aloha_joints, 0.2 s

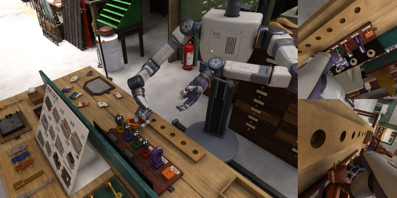R joints 26 36 -18 94 69 -54 -109, 659 -241 59, 87 0 -50, -10 98 -18, 6, tips 15 36 124, 24 58 125, 6 57 125, -10 41 57, -21 40 52. L joints 87 25 -93 116 21 -67 -87, 605 -36 251, 93 -30 21, -15 23 96, 84, tips 15 3 124, 24 -97 125, 7 -96 126, -10 -40 66, -21 -39 59. Torso joints 706. Base. Camera 1260 206 794, -67 -42 -61, -49 87 -6
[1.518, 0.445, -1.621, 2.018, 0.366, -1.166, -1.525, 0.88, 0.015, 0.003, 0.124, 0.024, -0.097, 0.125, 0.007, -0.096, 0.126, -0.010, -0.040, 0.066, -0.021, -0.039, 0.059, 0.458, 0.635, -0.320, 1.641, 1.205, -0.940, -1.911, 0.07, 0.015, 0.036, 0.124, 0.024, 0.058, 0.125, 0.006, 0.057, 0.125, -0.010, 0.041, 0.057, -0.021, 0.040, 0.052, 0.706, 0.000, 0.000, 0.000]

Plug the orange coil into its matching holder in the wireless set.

[1.460, 0.388, -1.509, 1.990, 0.396, -1.300, -1.312, 0.89, 0.015, 0.003, 0.124, 0.024, -0.097, 0.125, 0.007, -0.097, 0.126, -0.010, -0.040, 0.066, -0.021, -0.039, 0.059, 0.368, 0.603, -0.329, 1.752, 0.993, -0.718, -1.971, 0.00, 0.016, 0.050, 0.119, 0.023, 0.052, 0.123, 0.006, 0.051, 0.122, -0.010, 0.042, 0.057, -0.021, 0.041, 0.051, 0.706, 0.000, 0.000, 0.000]
